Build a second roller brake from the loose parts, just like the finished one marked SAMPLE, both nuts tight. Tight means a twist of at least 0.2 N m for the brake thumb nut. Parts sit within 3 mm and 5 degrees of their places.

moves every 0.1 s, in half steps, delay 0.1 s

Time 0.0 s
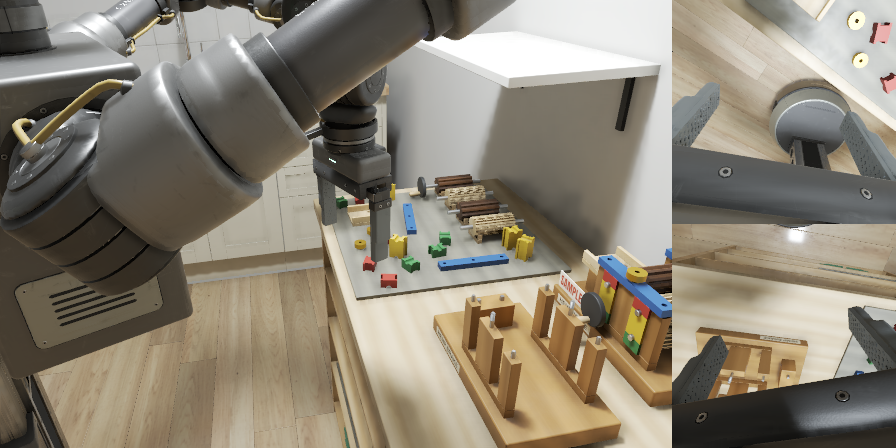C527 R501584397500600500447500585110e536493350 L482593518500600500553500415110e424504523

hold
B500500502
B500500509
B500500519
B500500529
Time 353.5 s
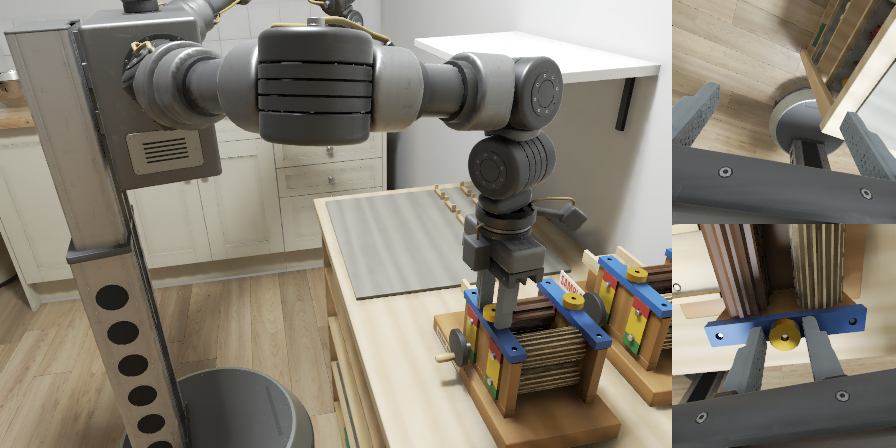C527 R547610386500600500538500407034e494525362 L503593610500600500533500406110e448504629

R498500499500374500500
R498500499500374500500e501490503
R500500500500376500500
R500500500500392500500
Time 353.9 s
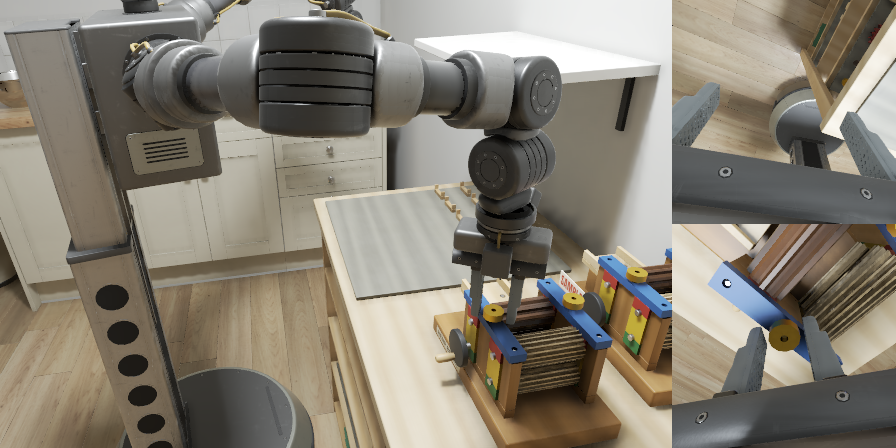C527 R547610386500600500595500468034e494524363 L503593610500600500533500406110e448504629

R500500500500412500466
R500500500500446500500
hold
R500498500500496500500
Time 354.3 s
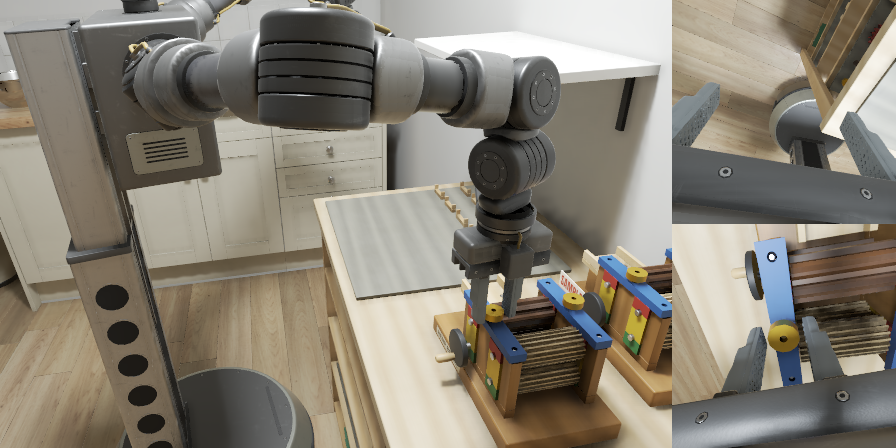C527 R547610386500600500596500528028e494523363 L503593610500600500533500406110e448504629

R500498500500504500500
R500498500500526500500
R500498500500556500500
R500498500500588500500e500500500
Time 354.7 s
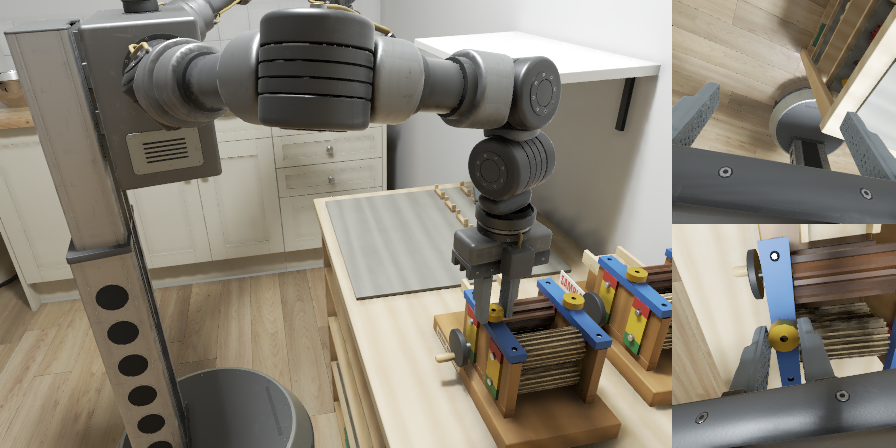C527 R547610386500600500598500520025e494523363 L503593610500600500533500406110e448504629

R500500500500610500500
R500500500500622500500
R500500500500626500500
R500500500500626500500e502504501
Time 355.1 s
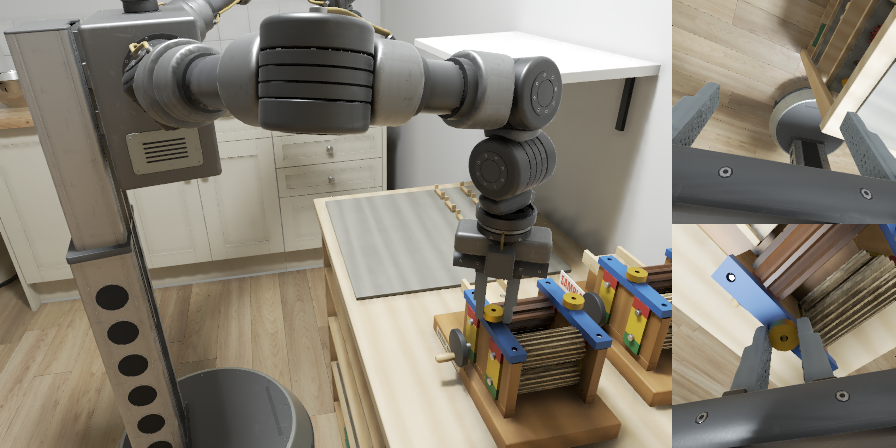C527 R547610386500600500590500457024e494524363 L503593610500600500533500406110e448504629

R499500502500626500500
R499500502500626500500
R499500502500626500500
R499500502500628500500e502504501
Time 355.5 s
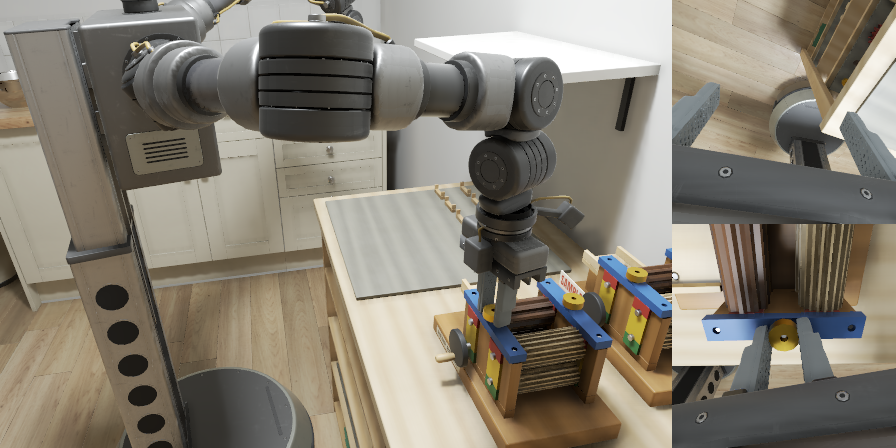C527 R547610386500600500527500404024e494525362 L503593610500600500533500406110e448504629

R499500502500626500500
R499500502500626500500
R499500502500628500500
R499500502500628500500e500502500
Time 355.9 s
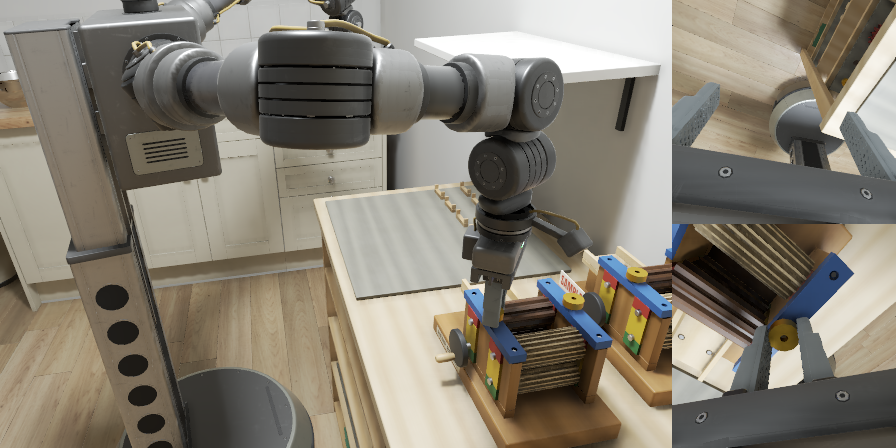C527 R547610386500600500444500417024e494527362 L503593610500600500533500406110e448504629

R499500502500622500500
R501500503500598500500
R501500503500568500500
R501500503500548500500
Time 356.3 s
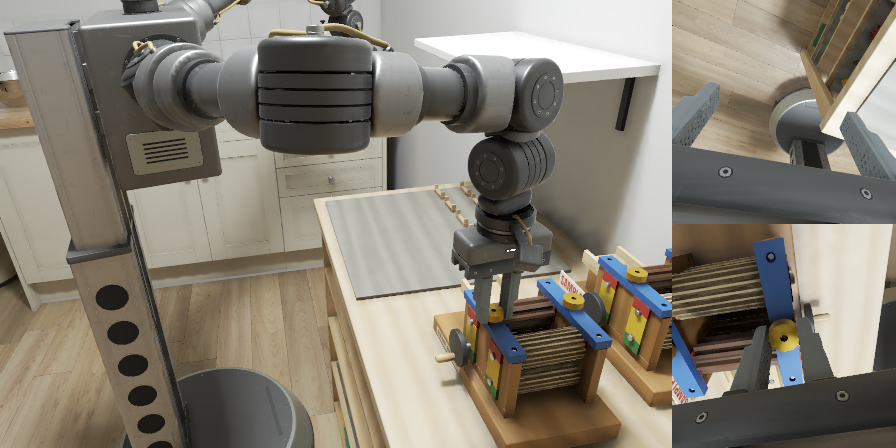C527 R547610386500600500401500487024e494528362 L503593610500600500533500406110e448504629

R501500503500542500500
R501500503500542500500
R501500503500542500500
R501500503500542500500
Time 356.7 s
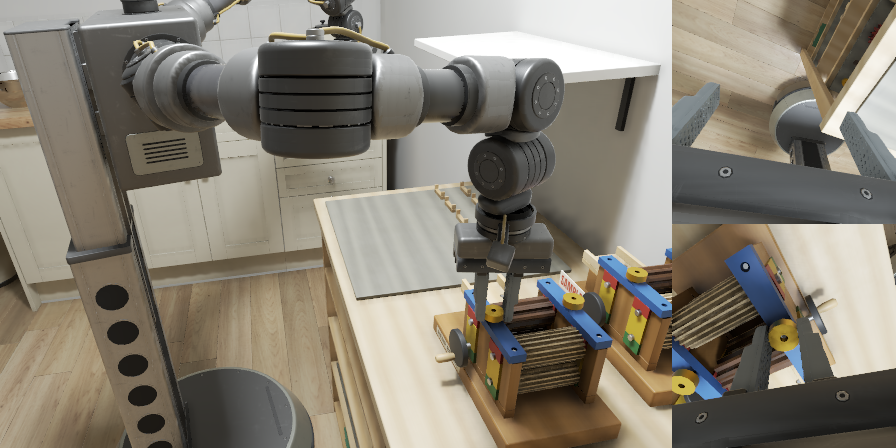C527 R547610386500600500401500513024e494528362 L503593610500600500533500406110e448504629

R501500503500542500500
R501500503500544500500
R500500500500496500500
hold
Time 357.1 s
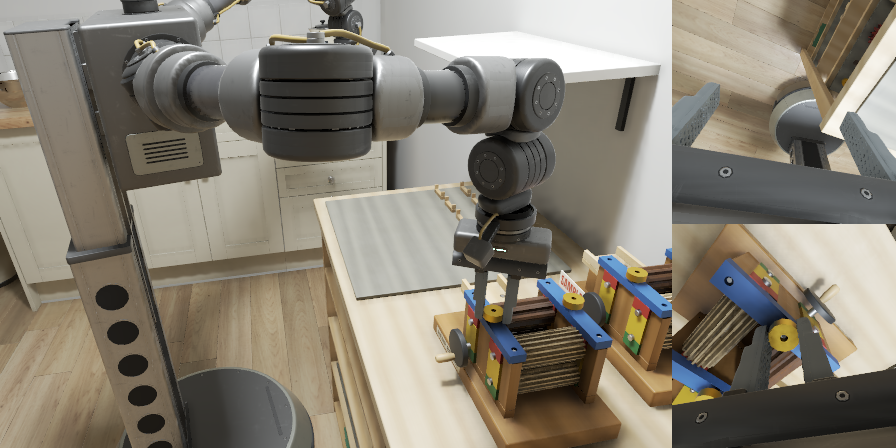C527 R547610386500600499409500540024e494529362 L503593610500600500533500406110e448504629

hold
hold
hold
R501500503500510500500
R501500503500520500500
